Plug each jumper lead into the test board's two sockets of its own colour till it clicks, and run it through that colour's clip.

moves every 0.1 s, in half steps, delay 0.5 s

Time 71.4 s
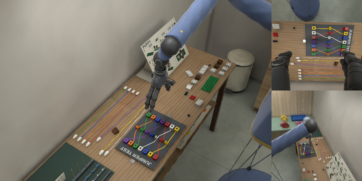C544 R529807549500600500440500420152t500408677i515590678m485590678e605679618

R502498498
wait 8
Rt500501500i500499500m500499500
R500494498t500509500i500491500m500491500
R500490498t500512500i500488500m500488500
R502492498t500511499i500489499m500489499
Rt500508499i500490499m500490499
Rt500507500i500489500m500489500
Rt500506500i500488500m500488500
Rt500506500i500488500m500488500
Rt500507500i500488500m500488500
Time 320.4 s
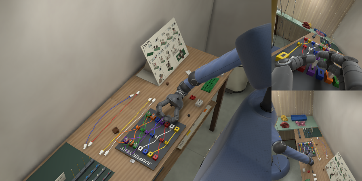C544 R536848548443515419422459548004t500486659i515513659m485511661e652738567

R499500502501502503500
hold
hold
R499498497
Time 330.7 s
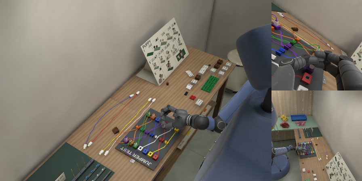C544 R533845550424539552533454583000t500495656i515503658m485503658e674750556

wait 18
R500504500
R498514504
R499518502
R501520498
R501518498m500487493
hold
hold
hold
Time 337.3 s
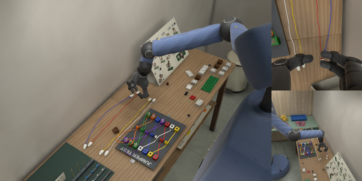C544 R496844598487598512426482565019t500479659i515520660m485520660e608718575

R501542498
R502518496
hold
hold
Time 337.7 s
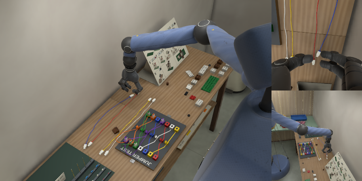C544 R488850607503600502415502553019t500479659i515520660m485520660e579719569

hold
hold
R499516497500498500500
R498532499
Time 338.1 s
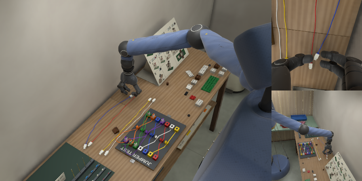C544 R488856607504600503415502552019t500479659i515520660m485520660e576723567

R499534497
R498522499
R499518497
R502516496
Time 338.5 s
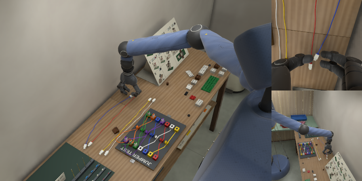C544 R488858607504600503414502552019t500479659i515520660m485520660e576724567

R502508496
hold
hold
R502506496i500501501
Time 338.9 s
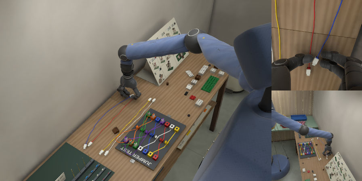C544 R488865607504600502414502551019t500479659i515520660m485520660e573728564

Rt500505500i500497501m500496500
R502506496t500501501i500496501m500495500
Rt500500501m500495500
Ri500496501m500495500
Ri500496501
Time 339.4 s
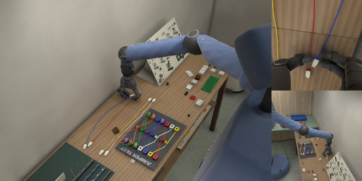C544 R488865607504600502414502551019t500479658i515519659m485520660e573729564

Ri500501501m500500499
Rt500502499i500500501m500499499
Rt500505499i500499500m500497499
Rt500507498i500496499m500495498
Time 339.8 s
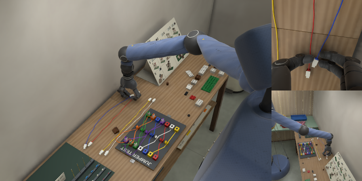C544 R488865607504600502414502551013t500480658i515516659m485515660e573729564

hold
R502502496m500496498
R502492496t500505499i500498500
R501478498m500495498
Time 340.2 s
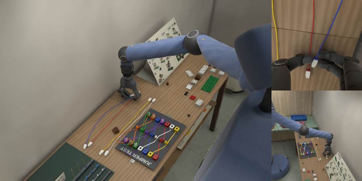C544 R488865607504600502414502551010t500481657i515514658m485513659e573729564

R501460498t500506498i500498500m500494498
R500450496m500493498
R502464496
Rt500506497i500498499m500492497
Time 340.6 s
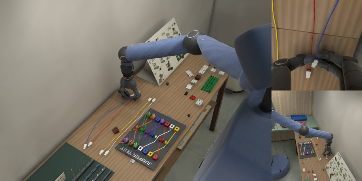C544 R488865607504600503414502551007t500483657i515511658m485513659e573729564

hold
hold
hold
R499466497e493482501
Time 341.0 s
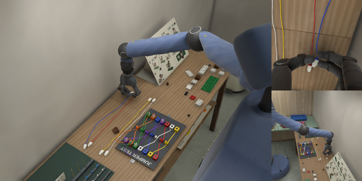C544 R488858607504600503414502551005t500484658i515510658m485513661e576724567

R496432500502500501500e500462509
R495402502508500508500e536448522
R497386503511498514500
R501376507516498523500
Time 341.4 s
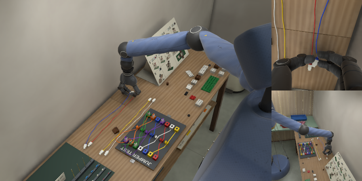C544 R488858607504600503414502551005t500484658i515509658m485513661e576725566

R499376506520500529500
R497378497523502532500e614456524
R489384480523506537500i500499500e606464516
R476406446522512540500t500506498e601492510
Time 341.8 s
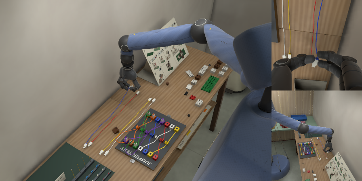C544 R487839608498600508414495551005t500484658i515509658m485513661e585713572

R464428414521518546500e582514503
R458440398519522552500e567522501
R457444394516522553500t500505497m500492497
R457446394513518554500
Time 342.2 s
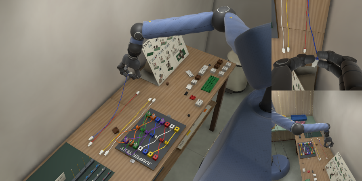C544 R485814608476594525420466549005t500484658i515509658m485513661e610702577

R459450394511516553500t500504498i500500501m500493497e531548494
R474464410508514545500t500503498e525544493
R485476425506510536500i500501501m500494498e520540494
R491484432504508530500t500502499e521550492
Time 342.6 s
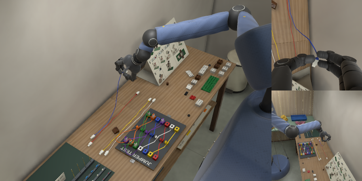C544 R476799589451576543445435553004t500484659i515509658m485513661e624706578

R492486435503506528500m500495498e517556490
R496492444501504522500t500502499e510544491
R501496452500504520500i500501501
R501498454501504518500
